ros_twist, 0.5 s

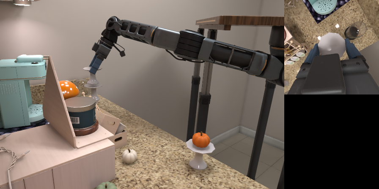R 251 -812 220, 19 -46 -87, -93 -38 0, 84. Camera 1210 -466 420, -95 -11 -31, -12 99 2

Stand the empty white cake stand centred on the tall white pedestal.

twist: {linear: {x: -0.001, y: 0.001, z: -0.022}, angular: {x: 0.00, y: 0.00, z: 0.00}}
gripper: {position: 0.075}
